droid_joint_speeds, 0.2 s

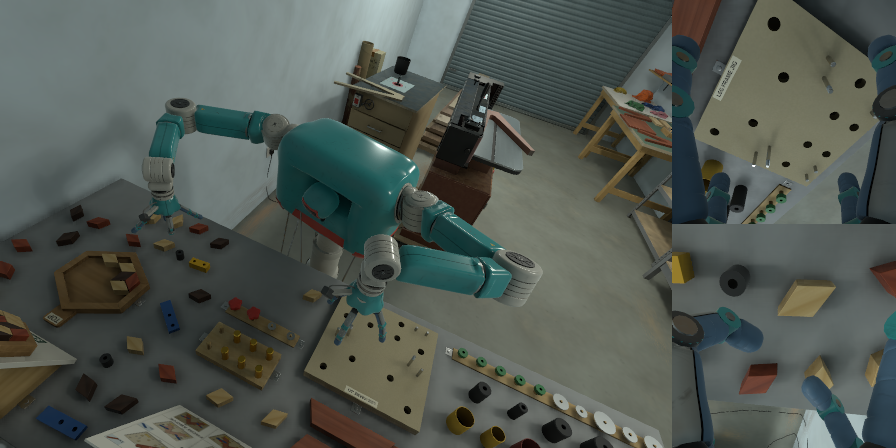R joints 61 74 -60 109 -93 86 -19, 435 -348 102, 1 -1 -100, -39 -92 0, 40, tips 0 -26 111, 94 0 111, 0 27 111, -96 0 108. L joints 87 81 -68 118 -73 93 -33, 389 308 238, 0 0 -100, 0 -100 0, 126, tips 0 73 123, 73 0 123, 0 -73 123, -73 0 123. Torso joints 474. Base. Camera 833 408 893, -68 -33 -66, -57 80 19

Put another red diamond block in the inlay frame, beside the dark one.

[-0.36, 0.66, 0.11, 1.08, 0.04, -0.25, -0.42, 0.68, 0.000, 0.000, 0.000, -0.005, 0.000, 0.005, 0.000, 0.000, 0.000, 0.000, 0.000, 0.000, 0.00, 0.00, 0.00, 0.00, 0.00, 0.00, 0.00, 0.00, 0.000, 0.000, 0.000, 0.000, 0.000, 0.000, 0.000, 0.000, 0.000, 0.000, 0.000, 0.000, 0.000, 0.000, 0.000, 0.00]
